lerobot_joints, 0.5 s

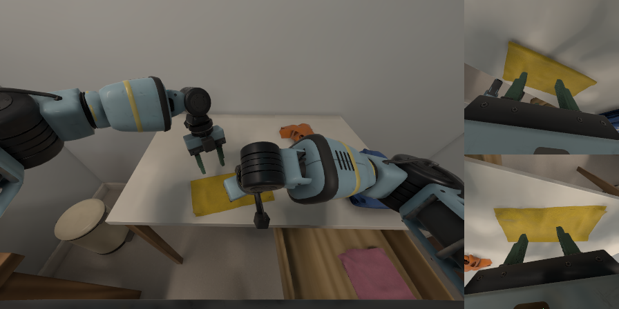R joints 101 22 -79 122 57 -99 68, 442 -30 896, 36 9 -93, -40 91 -7, 58. L joints 125 20 -104 79 116 -80 -99, 529 64 902, -24 -17 -96, 46 -89 4, 57. Torso joints 388. Base. Head 0 46. Camera 202 0 1292, 70 0 -72, 0 -100 0
{"right_j1.pos": 101.0, "right_j2.pos": 22.4, "right_j3.pos": -78.5, "right_j4.pos": 122.1, "right_j5.pos": 56.8, "right_j6.pos": -98.8, "right_j7.pos": 68.2, "right_grip.pos": 53, "left_j1.pos": 125.4, "left_j2.pos": 19.8, "left_j3.pos": -104.3, "left_j4.pos": 78.6, "left_j5.pos": 116.1, "left_j6.pos": -79.5, "left_j7.pos": -98.6, "left_grip.pos": 51, "t1.pos": 387.9, "forward.pos": 0.0, "left.pos": 0.0, "turn_left.pos": 0.0, "pan.pos": 0.0, "tilt.pos": 45.9}

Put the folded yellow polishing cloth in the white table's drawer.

{"right_j1.pos": 97.6, "right_j2.pos": 17.0, "right_j3.pos": -78.7, "right_j4.pos": 116.1, "right_j5.pos": 53.3, "right_j6.pos": -100.4, "right_j7.pos": 79.5, "right_grip.pos": 53, "left_j1.pos": 119.8, "left_j2.pos": 5.4, "left_j3.pos": -103.3, "left_j4.pos": 58.8, "left_j5.pos": 116.2, "left_j6.pos": -88.8, "left_j7.pos": -117.0, "left_grip.pos": 54, "t1.pos": 387.1, "forward.pos": 0.0, "left.pos": 0.0, "turn_left.pos": 0.0, "pan.pos": -0.1, "tilt.pos": 45.9}
